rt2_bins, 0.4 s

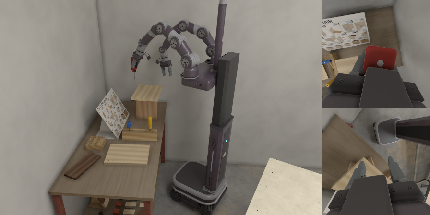R 430 -81 1147, -21 1 -98, -98 5 21, 60. L 636 114 1243, 42 3 -91, 12 -99 2, 46. Base. Camera -753 1711 1908, 51 -73 -45, -82 -57 0

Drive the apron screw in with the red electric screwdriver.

0 127 127 128 128 129 128 92 127 127 129 128 128 128 158 129 128 128
